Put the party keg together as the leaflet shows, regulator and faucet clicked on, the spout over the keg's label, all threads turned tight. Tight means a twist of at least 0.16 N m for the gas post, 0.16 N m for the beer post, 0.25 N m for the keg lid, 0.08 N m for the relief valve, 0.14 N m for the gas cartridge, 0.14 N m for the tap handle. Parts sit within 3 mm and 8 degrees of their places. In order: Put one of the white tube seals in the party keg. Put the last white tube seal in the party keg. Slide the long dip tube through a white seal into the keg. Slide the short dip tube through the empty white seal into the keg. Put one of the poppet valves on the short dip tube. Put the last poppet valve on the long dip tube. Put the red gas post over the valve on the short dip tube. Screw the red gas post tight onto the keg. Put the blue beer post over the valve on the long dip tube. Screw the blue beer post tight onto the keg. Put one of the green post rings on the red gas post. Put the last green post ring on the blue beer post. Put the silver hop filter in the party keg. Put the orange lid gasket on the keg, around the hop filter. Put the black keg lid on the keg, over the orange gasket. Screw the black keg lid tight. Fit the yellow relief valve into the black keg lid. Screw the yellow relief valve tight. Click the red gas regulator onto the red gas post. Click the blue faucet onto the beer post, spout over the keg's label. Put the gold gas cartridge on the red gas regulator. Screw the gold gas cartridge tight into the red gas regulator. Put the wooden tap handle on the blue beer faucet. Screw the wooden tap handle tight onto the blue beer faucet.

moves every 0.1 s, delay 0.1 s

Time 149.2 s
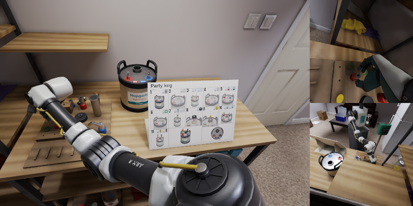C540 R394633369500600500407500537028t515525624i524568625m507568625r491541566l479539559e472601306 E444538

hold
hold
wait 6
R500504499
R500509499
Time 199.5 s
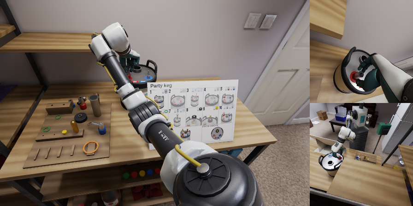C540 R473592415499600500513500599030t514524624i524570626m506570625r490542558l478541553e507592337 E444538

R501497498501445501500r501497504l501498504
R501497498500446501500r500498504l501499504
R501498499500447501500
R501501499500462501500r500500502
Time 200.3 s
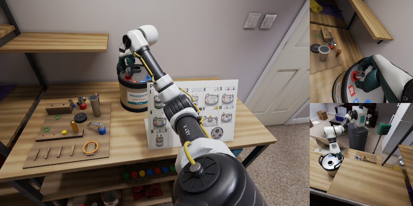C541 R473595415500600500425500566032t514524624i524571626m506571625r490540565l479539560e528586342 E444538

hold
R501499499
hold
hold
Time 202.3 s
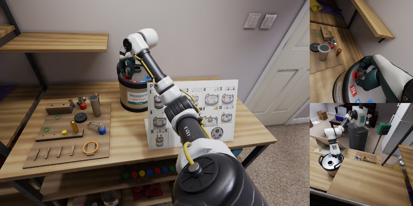C540 R473597416499600500425500566019t515530624i524564625m507565624r490540563l479539558e530587341 E444538

R500497498500517500500t502515496i498492498m500494498r500500497
R500497499500521500500i498492498m500493497l501500498
R501498499500521500500t504517495i498491498m500492497r500500497l500500498
R501498499500521500500t505520493i498490497m499490496l500500498
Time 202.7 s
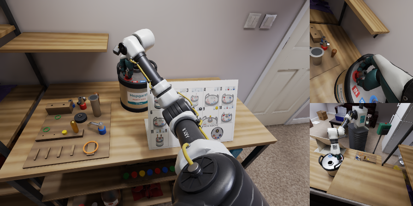C540 R473597415499600500441500581019t512530624i524563625m506565625r490540561l479539555e528589340 E444538

R501498499500521499500t507522493i498490497r500501497l500500498
R501498499500522499500i498489497m499489496l500501498
R501498499500520499500
R502497498500515500500t509522493m500488496r500501499
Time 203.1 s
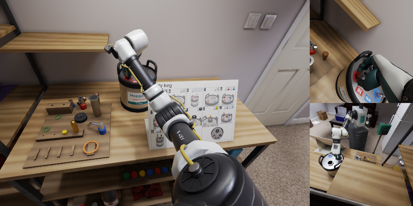C540 R473597416499600499465500594018t511530624i525562625m506565625r490540557l479540552e522592339 E444538

R502498498500510500500
R502498498500508500500t511520494i497491497r499501499l500501499
R502498498500508499500t511518494i497492497m499490496r499501499
R501498498500500500500t512516495m499491496l500501499
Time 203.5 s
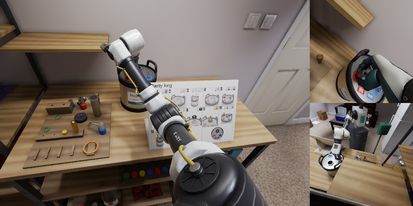C541 R473597415499600500478500598018t510531624i525562625m507566625r490541557l478541552e518594337 E444538

Rm499491496r500502499l500501499
Ri498489497m500494498
hold
hold
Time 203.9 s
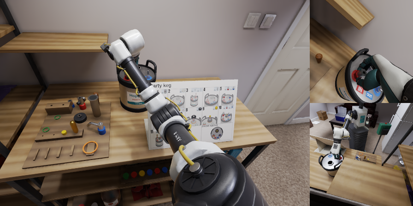C541 R473597415499600500477500597017t515531624i524564626m506562624r490543556l478542551e518594337 E444538

R500498498500500500500t507517495
Ri497488496
hold
hold
R499498498
R500498498
hold
hold
hold
R500498498
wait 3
Rt506513496i499490497m500497499
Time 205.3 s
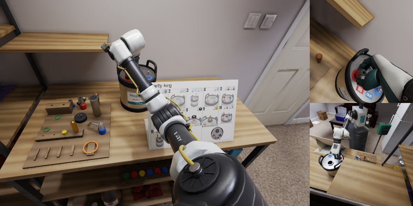C541 R474597416499600500477500597018t515530624i524565626m506562624r490543555l478542551e519594338 E444538

Rt502505499i500497499m500499500
Rt500499500i500501500m500501500
Rt500497500i499503500m500503500
Rt500495500i499505500m500505500
Rt501493500i499506499m500507500r500498504l500498504
Rt500495500i500504499m500507500l500499503
Ri501501500m500503501r500498507l501498506
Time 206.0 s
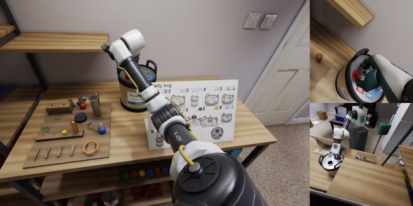C540 R473597416499600500477500597028t515526624i523570626m506567624r490543556l478541551e519594338 E444538

Rr500500504l501499503
Rr500500503l500500502
Ri500499500r500500502l500500502
Rr500500502
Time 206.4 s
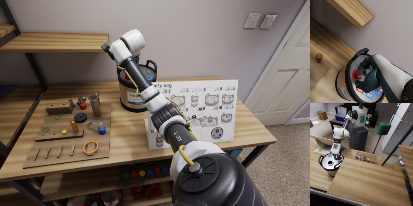C540 R474597416499600500477500597033t515523624i524571626m506570625r490541563l478540557e519594338 E444538

Rr500500502
Rr500500502l501500502
R499498499t500504501i500494500m500495500r500499502
R496498498
R495497497500504500500t500505500i500494500m500495500
R497497497500511500500t500506500i500496500m500495500
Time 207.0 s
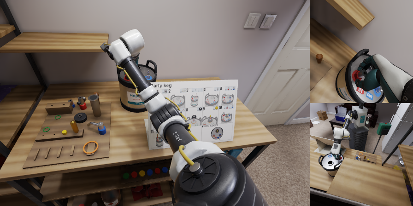C540 R473597416499600500477500597025t515526625i524565626m506567626r490540566l479539559e518594338 E444538

R499498498500518500500t501506498i499497499m500497499r500500499
R499498498500521500500t502514496i499493498m500493497r500500497l500500498
R499498498500521500500t503521493i498490497m500489495
R499497498500521500500t504522493i498490497m500489495r500500497l501500497
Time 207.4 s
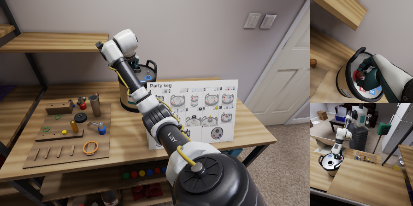C540 R472597415499600499499501600020t513529624i524563625m506566626r490540564l479539558e511594336 E444538

R500497498500522500500t505523493i498489497m500487495r500500497
R500497498500522500500t507522493r500500497l501501498
R500497498500521499500m499487495r500500497l500500498
R501498498500521499500t503518494i499491497r500500497l500500498
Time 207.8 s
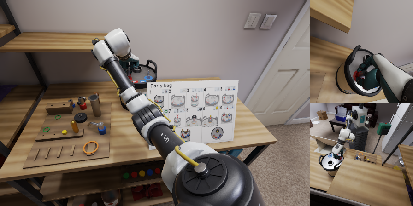C541 R472597415498600500527501596016t515532624i523560625m507566626r490540561l479540556e503593334 E444538

R502497497500518499500t502515495i499493498m499488496l500500498
R502497497t502513496i499495498m499489496r500501497l500501498
R502497497500504500500t503512496i499496498m499489496l500501498
Rt503510497i499497498m499490496l500501498
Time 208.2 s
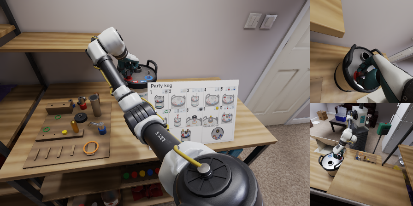C541 R472597415499600500544501590015t514533623i524559625m506567626r490540558l479540553e497590333 E444538

Rt503509498i499497499r499501499
R501498498500500500500t503510497m500487495l500501499
Rr500501499
Rr500502499
hold
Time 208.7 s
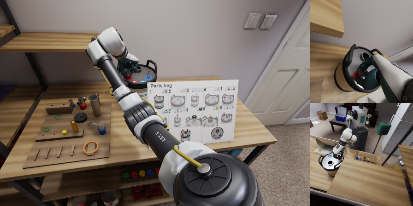C541 R472597415499600500544501590016t515533624i524560625m507567626r490542556l478542551e496590333 E444538

R500498498
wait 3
Rt503510497m499488495
Rt501505499i499498500m500494498
Rt500499500i500501500m500501500
Rt500498500i500503500m500502500
Rt500496500i500505500m500504500
Rt500493500i500508500m500505499r500498502l500499502
Ri500509500r500499504l501498503
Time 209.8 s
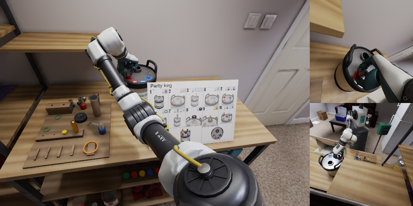C540 R472597416499600500544501590021t515530624i524563625m506570626r490543556l478542551e496590334 E444538

R501498499i500505500m500500499r500497504l501498506
Rt501498500m500498500r500499506l500500504
Rr500499503l500500503
Rr500500502l500500502
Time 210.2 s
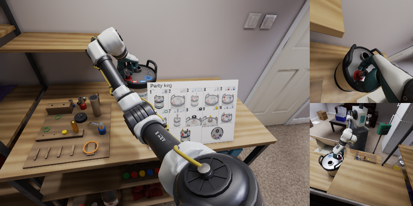C540 R472597416499600500544501590032t515525624i524571625m507572625r490540561l479540556e496590334 E444538

Rm500499500r500500502
hold
Rt500499501r500500502l500500501
R501498498t500503501i500496500m500495500r500500502l501499502
R504498498
R506498497500502500500t500505500i500496500m500495500
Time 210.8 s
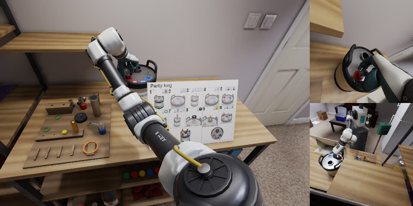C540 R472597416499600500544501590029t515525625i524569625m507569625r490540565l479539559e496590334 E444538

R505498497500509500500t500506499i500496500m500500499
R502498497500516500500t500505500i500496501m500502500
R500498498500520499500t500506498i499498499m500497499l500500499
R500498498500521499500t501514496i498493498m499491498r500500497l500500498
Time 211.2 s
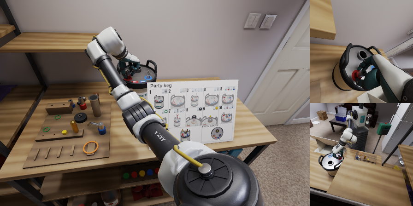C540 R473597415499600500556501583023t515529625i524566626m507568625r490540566l479539560e495589334 E444538

R500498498500521500500t503522492i498488496m499487496l501500497
R500497498500521500500t503518494i499490497m499491497r500500497
R500497499500521500500t504518494i499489497m500492497r500500497l501500497
R500497499500521500500t505519493r500500497
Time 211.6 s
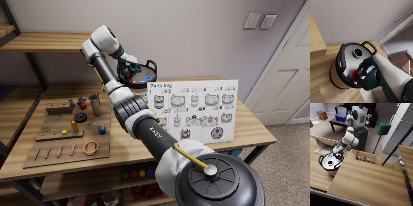C540 R473597415499600500577501564017t513532624i524565625m506563625r490540563l479539557e489583334 E444538

R500497499500521500500t506518494r500500497l500500497
R501497499500520500500t508521493i497489497m500492497r500500497
R501497499500513500500t510523492i497488496m500490496l500500498
Rt511526490i497487495m500489495r500501498l500501498
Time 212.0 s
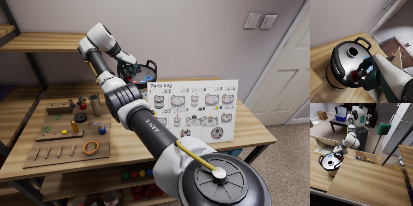C540 R473597415499600500591501542016t509532623i524563625m506563625r491540559l479539554e483572334 E444538

Rt513525491
Rt513523491i498489496m499490496r499501498
Rt513522493i498490497m499491497l500501499
Rt506511498i499495499m500496499r500501500
Rt500499500i499500500m501500500r501500501l500500501
Rt500497500i500502500m501502500l500499501
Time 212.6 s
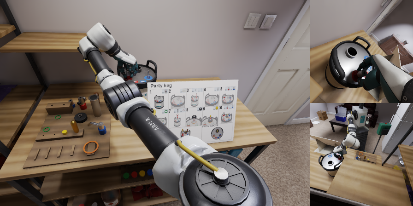C540 R473597416499600500592501540016t509532624i525564625m506563625r490541557l478541552e483570334 E444538

Rt500496500i500504500m500504500
Rt503493500i500507500m500507500r500499502l500500502
Rt506493500i500505500m500507500r499499504l501499503
Rt505495500m500503500l501499505
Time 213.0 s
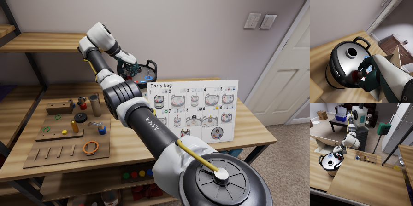C540 R473597416499600500592501540028t510526624i524569625m507568625r491540559l478540554e483570334 E444538

Rt504499500
Rr500500502l500500503
Ri499500500r500500502
Rr500500502l500500502
Rr500500502
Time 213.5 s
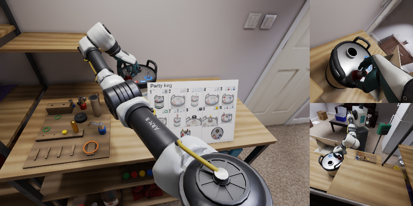C540 R473597416499600500592501540032t515523624i524570625m507570625r490540564l479539559e483570334 E444538

hold
R501498498500497500500r500501502
R501498498500487500500
R501498497500476500500
R501498497501470500500
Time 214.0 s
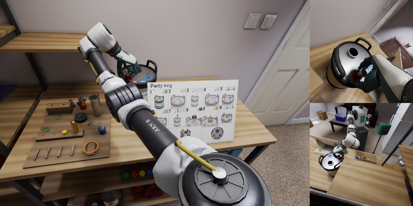C540 R473597416499600499587501549032t515523624i523570625m507570625r490540566l479539560e483572334 E444538

R501498498501478500500
R500498498500489500500
hold
hold
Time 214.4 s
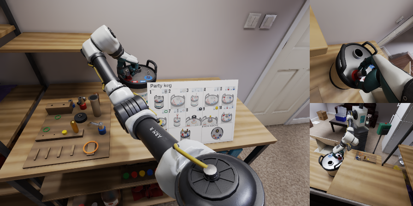C540 R473597415499600500572501569032t515523624i523570625m507570625r490540566l479539560e489583334 E444538

hold
Rt500509500i500491500m500496500
hold
Rt500503500i500496500m500496500
Rt500498501i500501500m500496501
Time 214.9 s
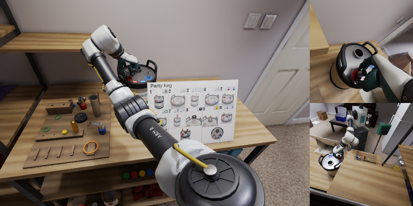C540 R473597415499600499572501569022t515529624i524565626m507567625r490540566l479539560e489583334 E444538

Rm500495500
Rt501504499i500496499m499498499
Rt502515496i499491498m499495497r500500497l500501498
R500498498t503524492i498486496m499490495l501500497
Rr500500497
Ri498486496r500500497l501501497
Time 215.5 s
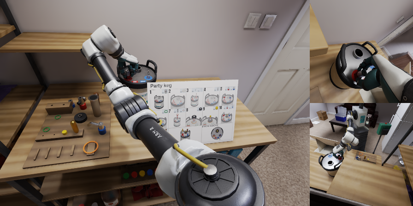C540 R473597415499600499572501569018t515531624i524565625m506564624r490540564l479539558e489583334 E444538

R500498499500503500500t502521493r500500497l501500497
R500498499500509500500r500500497
R500498498500515500500r500500497l500500498
R500498498500517500500
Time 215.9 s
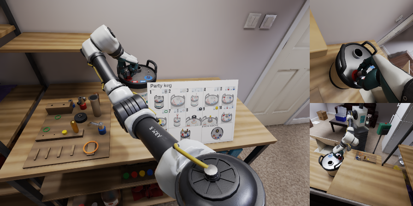C540 R473597415499600499575501566018t514531624i524564626m506563624r490540561l480539555e488582334 E444538

R500498498500517500500r500501497l500500498
R501498498500518500500
R501497498500515500500t508524491i497486495m500490496l500501498
Rt510527489i497485494m500488495r499501499
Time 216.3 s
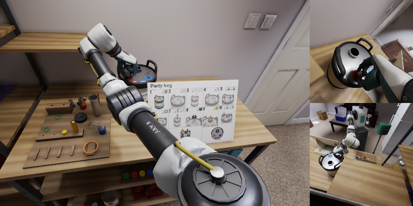C541 R473597415499600499588501547017t510531623i524563625m506563624r491541558l479539553e484574334 E444538

Rt511529488i497484494m500487495r499501499
R501497497l500501499
Rt512528488m499488495r500501499
Rt512526490i497485495m499489496
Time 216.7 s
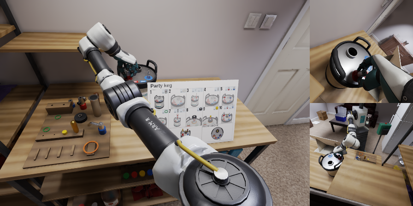C541 R473597415499600499591501541016t510532623i525562625m506563624r490542557l479541551e483570334 E444538

Rt512523491i497486495m499490496r500501499
Rt513522492i496487495m500491496
Rt513519493m500492497
R502497498t513518494i497488496m500493498
hold
R501498498500500500500t513520493m500493497
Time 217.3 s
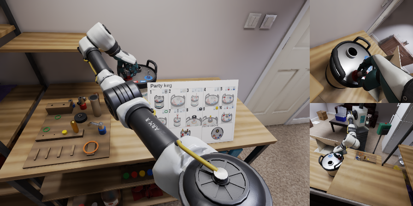C540 R473597415499600499591501541017t511531624i524563625m506563625r490543556l478541551e483570334 E444538

R500498498t513521493i497487496
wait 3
Rt512518494i497489496m500495498
Rt505507498i499495498m500498499
Rt500499500i500501500m500501500
Rt500497500i500503500m500503500
Rt501495500i500505500m500505500
Rt503493500i499507500m500507500r500500503l500500502
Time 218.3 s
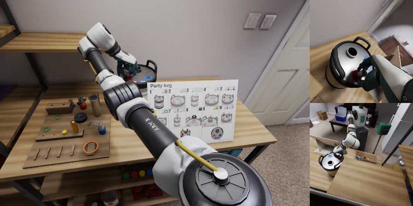C540 R473597416499600499591501541020t510529624i525565626m506564625r490543556l478541551e483570334 E444538

Rt503494501i499505500r500499503l500499503
Rt503497501m500502501r500498507l501498506
Rr500499504l500499504
Rt501501500
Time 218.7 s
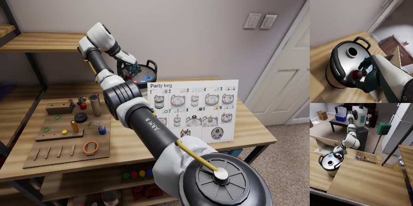C540 R473597415499600499591501541033t514522624i524571625m506571625r490541559l478540554e483570334 E444538

Rr500500502l500500502
Ri500499500
Rr500500502
Rr500500502l500500502
hold
R501497498l501500501
R501489498r500499501
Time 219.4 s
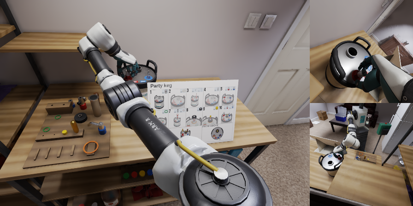C540 R473597415499600499591501541032t515523624i524570625m506570626r490541565l478540559e483570334 E444538

R500477498t500502500i500498500m500498500
R500466498t501506499i500497499m500497499
R499463497t500502500i500499500m500499500l500499501
R492467496500494500500
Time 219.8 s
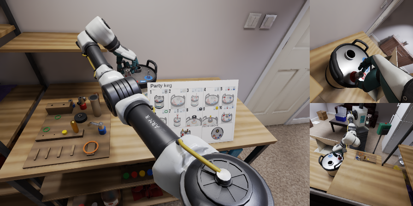C541 R473590416499600499591501541028t515525624i524568625m506568625r490540566l479540559e482565335 E444538

R482474494500486500500
R471487491500481500500t500499500
R465498488500480500500
R460508486500479500500
